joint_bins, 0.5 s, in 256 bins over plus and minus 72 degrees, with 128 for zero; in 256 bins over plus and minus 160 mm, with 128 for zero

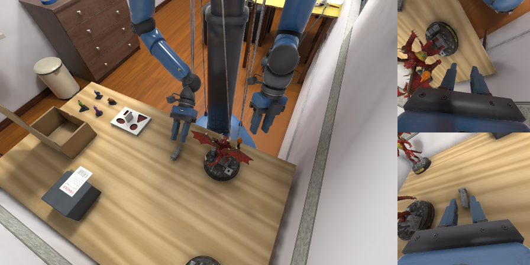R joints -49 -32 106 -63 -55 -78, 357 -147 47, 84 -14 -52, -29 -93 -21, 31. L joints -15 -21 136 0 -94 40, 356 141 153, 34 -9 -93, -37 90 -22, 34. Torso joints 729. Base. Camera 751 13 687, -55 -11 -83, -13 99 -4

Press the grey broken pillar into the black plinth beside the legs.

147 134 118 127 148 120 85 128 128 128 128 128 128 93 128 128 128 128
